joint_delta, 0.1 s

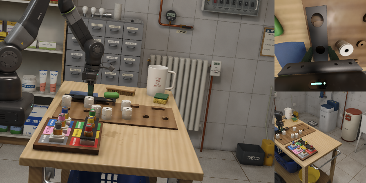R joints -25 36 109 0 35 27, 431 102 887, 0 0 -100, -4 -100 0, 51. Torso joints 476. Base. Camera 502 -1957 1447, 7 97 -24, 99 -4 10

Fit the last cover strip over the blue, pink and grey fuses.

R515450497500553485490
